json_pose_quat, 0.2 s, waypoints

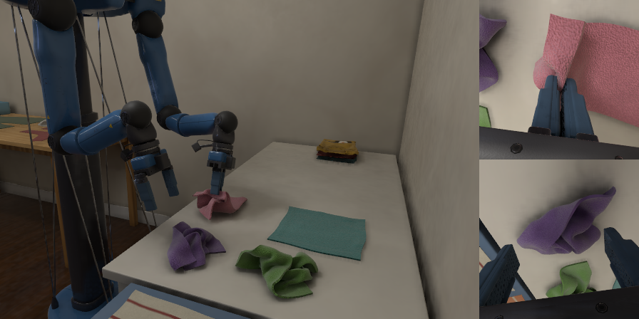R 435 -266 937, 30 -1 -95, 1 100 0, 94. L 489 -44 887, 0 -34 -94, 1 94 -34, 8. Base. Camera 905 -971 1287, -33 90 -28, 94 35 2
{"right": {"position": [0.435, -0.266, 0.937], "rotation": [0.153, 0.006, 0.988, -0.002], "gripper": 0.094}, "left": {"position": [0.489, -0.044, 0.887], "rotation": [0.001, 0.004, 0.985, -0.173], "gripper": 0.008}, "base": [0.000, 0.000, 0.000]}

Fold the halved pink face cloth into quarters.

{"left": {"position": [0.489, -0.029, 0.891], "rotation": [0.001, 0.004, 0.975, -0.222], "gripper": 0.006}}
